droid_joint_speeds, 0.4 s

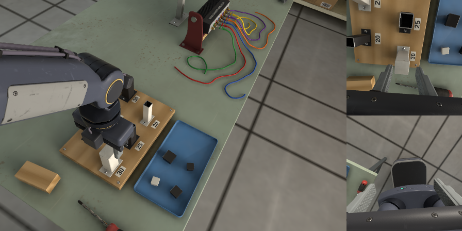R joints -36 30 20 68 -21 100 55, 375 41 360, 0 0 -100, 0 -100 0, 110. L joints 39 -5 -24 115 -14 52 1, 174 506 127, 0 0 -100, 83 -55 -1, 43. Torso joints 468. Camera 241 248 626, 15 56 -81, 99 -9 12

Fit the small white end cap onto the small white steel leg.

[0.00, 0.00, 0.00, 0.00, 0.00, 0.00, 0.00, 0.00, -0.19, 0.26, 0.29, 0.02, -0.07, -0.15, 0.90, 0.59, 0.000]
